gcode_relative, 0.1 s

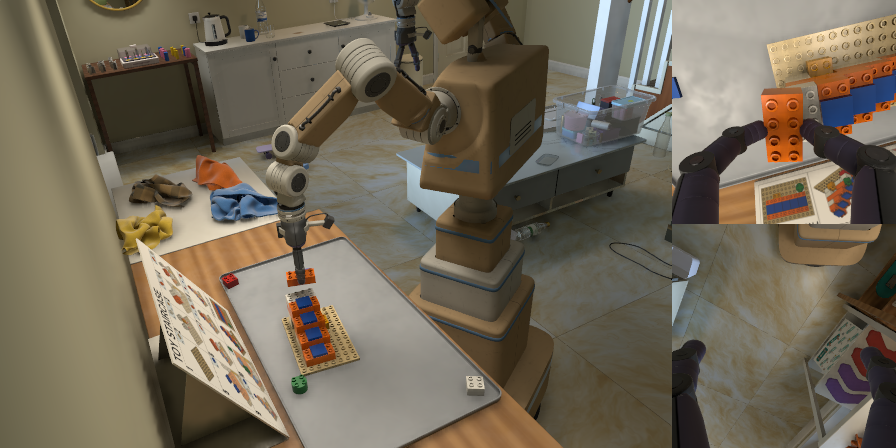R 349 -213 352, 0 0 -100, 0 100 0, 126, tips 0 -74 146, 0 74 147. L 151 641 131, 0 0 -100, -69 72 -1, 25, tips 0 21 145, 0 -21 146. Base. Camera -530 1361 814, 54 -68 -50, -81 -58 -8

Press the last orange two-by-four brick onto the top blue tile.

T2 G91 G1 X-2.4 Y6.5 Z-1.9 A-0.1 B0.0 C2.4 S10.2
